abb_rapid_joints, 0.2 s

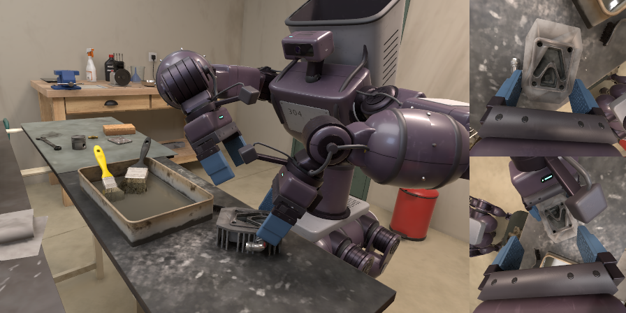R joints 129 19 -73 48 -58 79 -64, 751 217 132, -29 50 -82, 87 50 -1, 94. L joints 79 86 -40 110 90 -66 -3, 724 297 48, 29 -31 -90, -73 -69 0, 82. Torso joints 90. Camera 1103 620 326, -63 -71 -31, -76 64 7
T_ROB_R: MoveAbsJ [128.9,18.6,-73.0,48.1,-57.9,78.7,-64.4], vmax, fine, tool0;
T_ROB_R: g_MoveTo 94.0;
T_ROB_L: MoveAbsJ [78.6,86.2,-40.4,109.9,90.1,-65.9,-3.0], vmax, fine, tool0;
T_ROB_L: g_MoveTo 81.9;
Set_torso [90.3];

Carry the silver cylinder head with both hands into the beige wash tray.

T_ROB_R: MoveAbsJ [127.4,17.3,-73.7,48.4,-58.9,76.6,-64.3], vmax, fine, tool0;
T_ROB_L: MoveAbsJ [75.8,88.7,-38.9,109.8,96.4,-65.5,-14.6], vmax, fine, tool0;
T_ROB_L: g_MoveTo 71.1;
